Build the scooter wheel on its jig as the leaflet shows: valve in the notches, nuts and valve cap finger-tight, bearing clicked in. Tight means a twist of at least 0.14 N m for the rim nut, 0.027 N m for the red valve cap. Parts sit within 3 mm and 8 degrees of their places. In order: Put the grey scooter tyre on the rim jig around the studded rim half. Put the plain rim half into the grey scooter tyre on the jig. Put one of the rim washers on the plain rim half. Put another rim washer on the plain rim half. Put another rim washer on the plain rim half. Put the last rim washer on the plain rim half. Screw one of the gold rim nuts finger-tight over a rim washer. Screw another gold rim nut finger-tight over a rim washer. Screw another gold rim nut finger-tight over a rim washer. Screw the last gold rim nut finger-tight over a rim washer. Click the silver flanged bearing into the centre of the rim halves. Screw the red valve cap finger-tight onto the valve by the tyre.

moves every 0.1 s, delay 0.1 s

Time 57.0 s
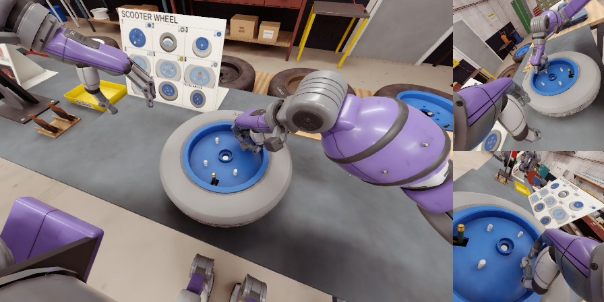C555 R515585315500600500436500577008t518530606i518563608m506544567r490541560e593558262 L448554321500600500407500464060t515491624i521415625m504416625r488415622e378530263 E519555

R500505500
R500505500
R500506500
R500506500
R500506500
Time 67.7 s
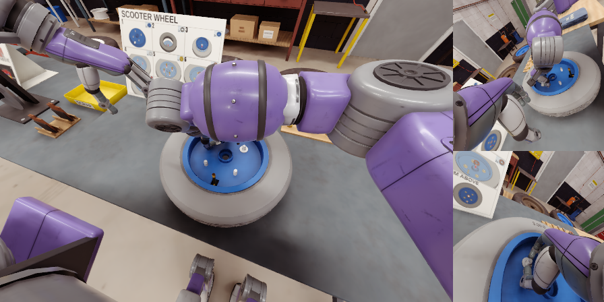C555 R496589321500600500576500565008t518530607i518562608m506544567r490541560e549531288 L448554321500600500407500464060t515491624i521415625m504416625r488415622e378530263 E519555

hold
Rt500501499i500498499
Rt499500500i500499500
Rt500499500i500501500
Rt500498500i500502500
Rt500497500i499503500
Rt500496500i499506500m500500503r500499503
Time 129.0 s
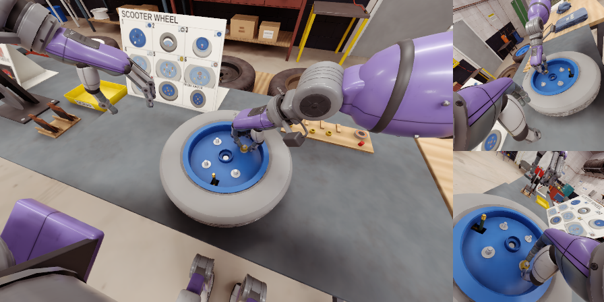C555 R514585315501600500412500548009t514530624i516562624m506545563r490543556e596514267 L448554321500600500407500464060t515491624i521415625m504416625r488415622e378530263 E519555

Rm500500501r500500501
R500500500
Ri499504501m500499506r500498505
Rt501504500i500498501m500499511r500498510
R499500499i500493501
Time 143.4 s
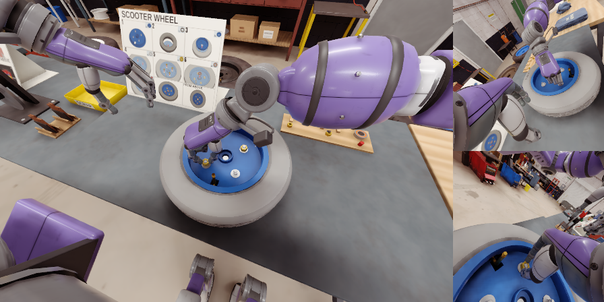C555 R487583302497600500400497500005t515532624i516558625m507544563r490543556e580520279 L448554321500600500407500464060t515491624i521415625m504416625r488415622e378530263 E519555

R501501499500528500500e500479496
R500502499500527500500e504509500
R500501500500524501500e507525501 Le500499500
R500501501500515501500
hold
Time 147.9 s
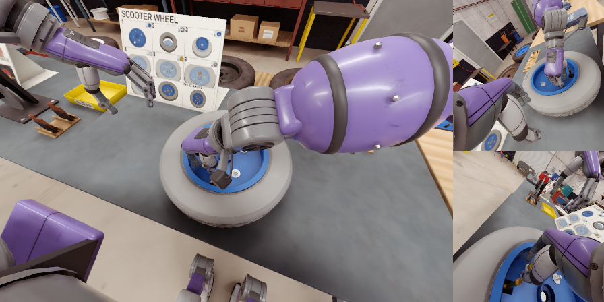C555 R488584298500600500416500554012t515528625i515565626m507544574r490540566e579515279 L448554321500600500407500464060t515491624i521415625m504416625r488415622e378530263 E519555

R508500524
R491501521e485495507
R480500503e479499510
R479499485e485502508
R493500476e498502501
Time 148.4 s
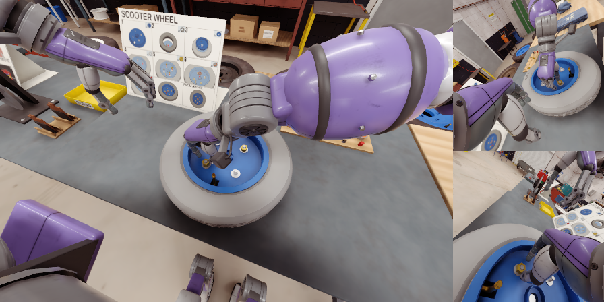C555 R486585305501600500416501554014t511525625i515565626m507544574r490540566e578513279 L448554321500600500407500464060t515491624i521415625m504416625r488415622e378530263 E519555

R509500477t508506500
R519500495t506507499
R520499516t501502500
R507500524
R492501521t499499500
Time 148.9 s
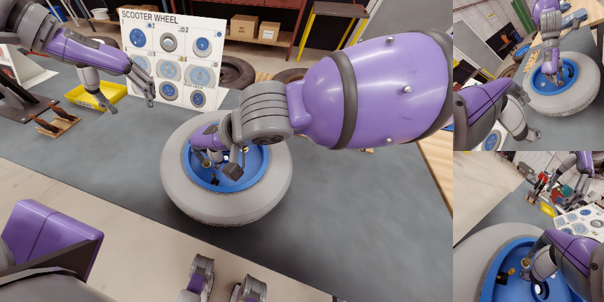C555 R491584303500600500416500554012t516529625i515569626m507544574r490540566e582514277 L448554321500600500407500464060t515491624i521415625m504416625r488415622e378530263 E519555

R481500503t499499500
R480500485e485498507
R493500477e497498501
R509500478t508506500
R519499496t505506499
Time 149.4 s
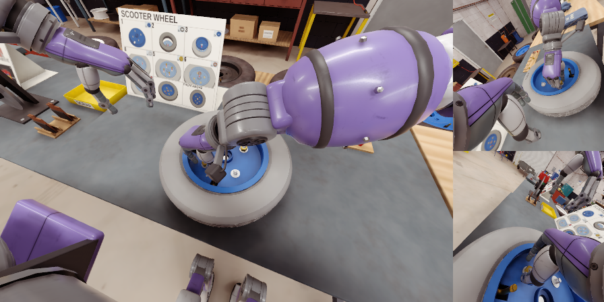C555 R486585300500600500416500554014t513526625i515565626m507544574r490540566e577513279 L448554321500600500407500464060t515491624i521415625m504416625r488415622e378530263 E519555

R520500515t501502500
R514500519
R508501511t499499500
Ri500495499
Ri500499500
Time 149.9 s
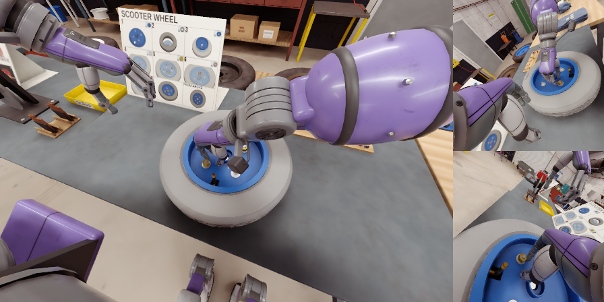C555 R492585304500600500416500554011t515529625i515566626m507544574r490540566e583513276 L448554321500600500407500464060t515491624i521415625m504416625r488415622e378530263 E519555

hold
hold
R490500506
R480500510
R478500497e479499510
R483500481 Le500500500
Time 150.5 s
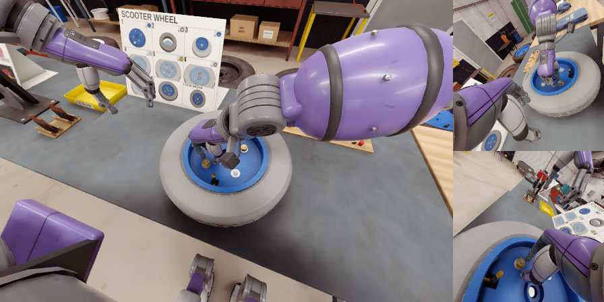C555 R488585306500600500416500554011t515528624i515565626m507544574r490540566e579513278 L448554321500600500407500464060t515491624i521415625m504416625r488415622e378530263 E519555

R498499476
R512499481t509507500
R520499502t504504500
R518501519t501501500e511494493
R503501525t499500500
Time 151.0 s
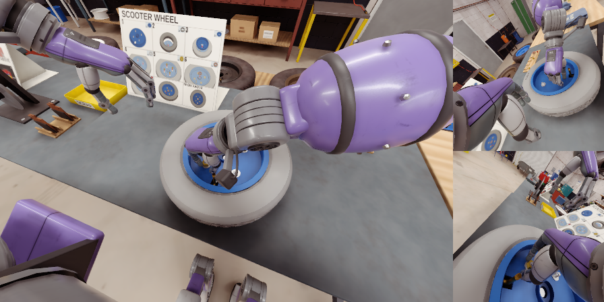C555 R489584299499600500415500553012t516529625i516567626m507544574r490540566e581513277 L448554321500600500407500464060t515491624i521415625m504416625r488415622e378530263 E519555

R487501517
R479500497
R483500481
R498500475
R512499481t509506500e512498493
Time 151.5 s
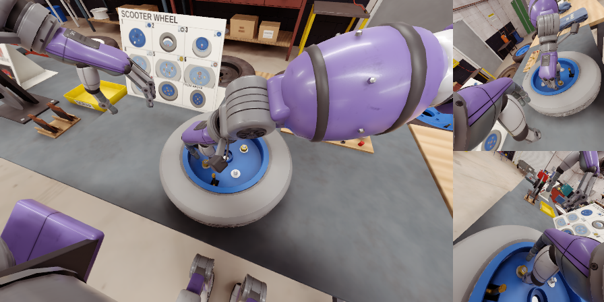C555 R485585303500600500416501554016t508523625i515565626m507544574r490540566e576513279 L448554321500600500407500464060t515491624i521415625m504416625r488415622e378530263 E519555

R520499502t504504499e517494490
R517500520t501501500e509496494
R503501525t499500500e495498502
R487501516t499499500e484498508
R479501497
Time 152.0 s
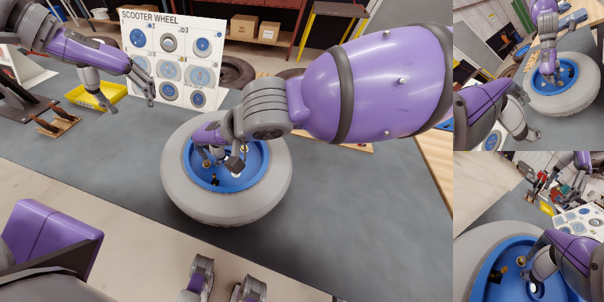C555 R491585305500600500416500554011t516529625i515566626m507544574r490540566e581512277 L448554321500600500407500464060t515491624i521415625m504416625r488415622e378530263 E519555

R482499481
R498499476
R513499482t508507500
R520500502
R517500520t501501500
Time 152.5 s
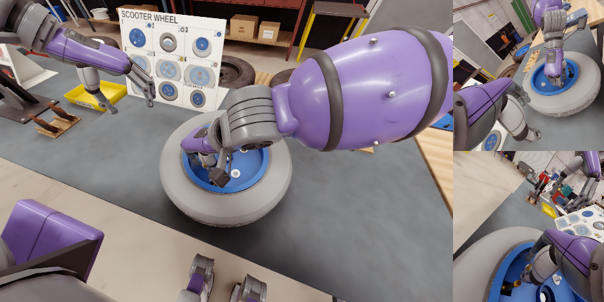C555 R487584298500600500416500554012t515527625i515565626m507544574r490540566e579512278 L448554321500600500407500464060t515491624i521415625m504416625r488415622e378530263 E519555

R503501525t499500500e496494501
R488501517
R479500498
R483499482
R496499485
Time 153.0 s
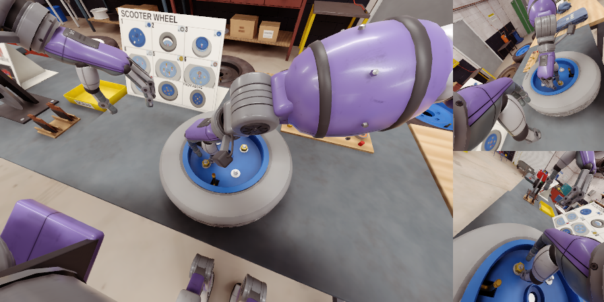C555 R486584305500600500416500554013t512527625i515565626m507544574r490540566e577511279 L448554320500600500407500464060t515491624i521415625m504416625r488415622e378530263 E519555

R507499495t510506500
R508500501t508507499
R504500501t505506499
hold
Rt501503499
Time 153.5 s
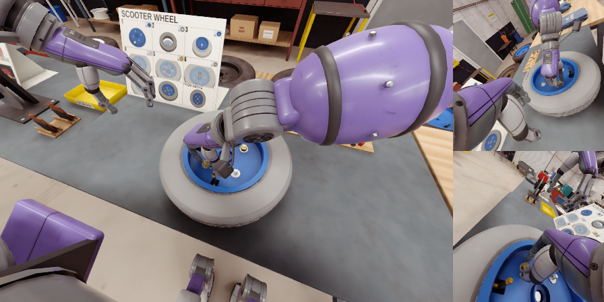C555 R487584302500600500416500554011t517528625i515565626m507544574r490540566e578511278 L448553321500600500407500464060t515491624i521415625m504416625r488415622e378530263 E519555

R500500500
Rt499502499
R500500500500495499500
R500500500500486499500t498502499
R500500500500480500500
R500500501500479501500t498501500
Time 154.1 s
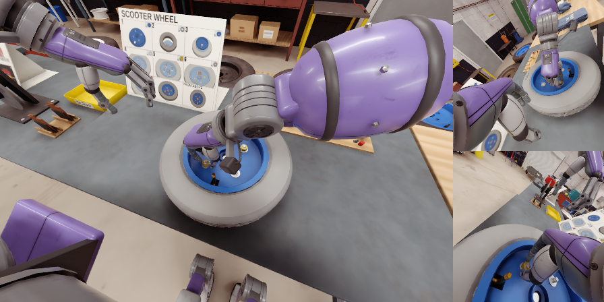C555 R488584302501600500409501541010t517530624i515565626m507544574r490540566e578510278 L448553321500600500407500464060t515491624i521415625m504416625r488415622e378530263 E519555

R500500501500484501500t498500500e500505501
R500499500500491500500t498500500
R500500500500497500500
Rt500499501
R500500500
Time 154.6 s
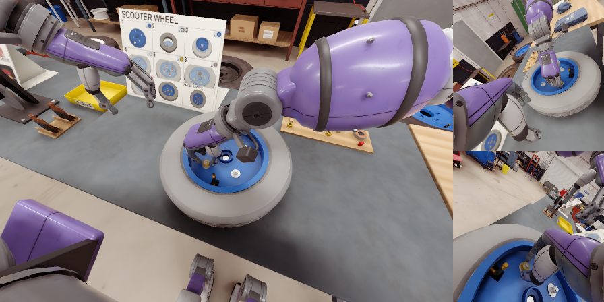C555 R488585302500600500403500523010t514530624i515565626m507544574r490540566e579512278 L448554321500600500407500464060t515491624i521415625m504416625r488415622e378530263 E519555

Rt500504501i500494500
Rt500505500
R500501500501503500500t500506500i500494500
R500501500501508500500t501505499i501497499
R500500500500512500500t501514495i502488495m500500498r500500498
R500500500500513500500t503523491i504480491m500500497r500500497
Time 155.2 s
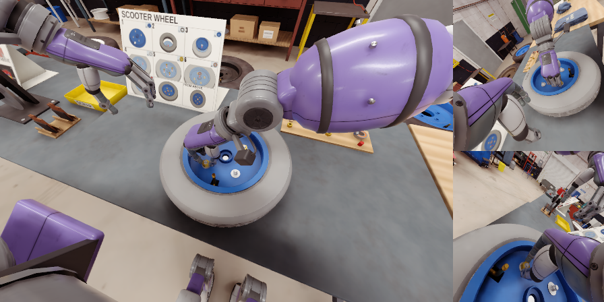C555 R488585302500600501404500529006t514531625i515560626m507544574r490540566e578510278 L448554321500600500407500464060t515491624i521415625m504416625r488415622e378530263 E519555

R499500500500511500500t504526489i504476489m500500497e497495500
R500500500500509500500m500500497r500500497
R500500499500507500500m500500497r500500497
R499500499500506500500m500500497
R499500500500507500500t506525491m500500497r500500497e498500501
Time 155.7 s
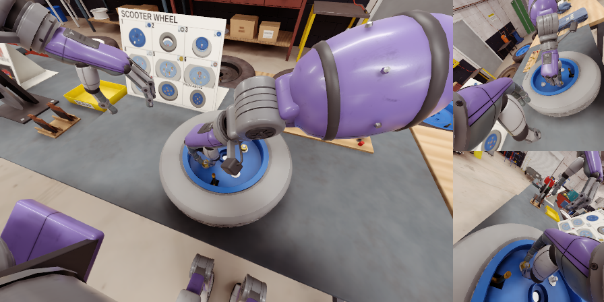C555 R488585302500600501411500546003t513534624i519559625m507544569r490540562e578508278 L448554321500600500407500464060t515491624i521415625m504416625r488415622e378530263 E519555

R499499500500507500500
R499500499500507500500t508525490m500500497r500501497
R499500499500507500500
R499500500500507500500t510526490m500500497r500501498
R499500500500506500500
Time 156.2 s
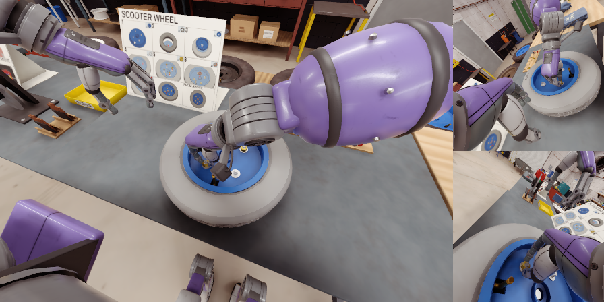C555 R488585302500600501419500558003t512533624i519558625m507544565r490541558e577509278 L448554321500600500407500464060t515491624i521415625m504416625r488415622e378530263 E519555

R499499500500506500500
R499499500500507500500t511526490m500501499r500501499
R499500500500507500500
R499500500500507500500
R499499499500507500500
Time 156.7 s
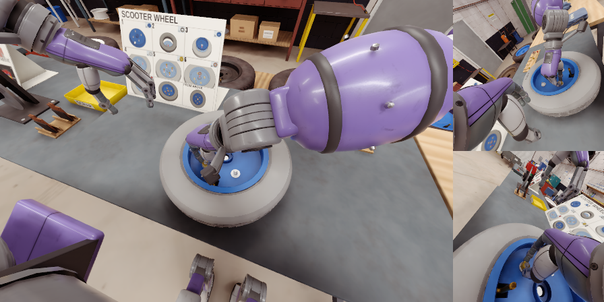C555 R488585302500600501426500568003t513533624i519558625m507545563r490542556e577511279 L448554321500600500407500464060t515491624i521415625m504416625r488415622e378530263 E519555

R499500499500507500500t512526489r500501500e495500502
R498500500500507500500
R499499500500507500500
R499499499499507500500
R498500499500507500500
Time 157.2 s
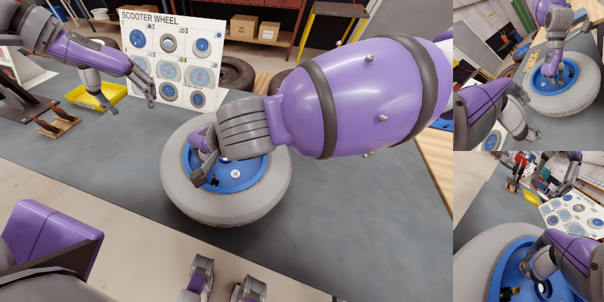C555 R488585302500600501436499577004t513533624i520558625m507545563r490543556e575513280 L448554321500600500407500464060t515491624i521415625m504416625r488415622e378530263 E519555

R498500499500505500500t513527489
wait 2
Rt511521493i500481492
Rt504507498i500494498
Rt500499500i500501500
Rt500499500i500501500
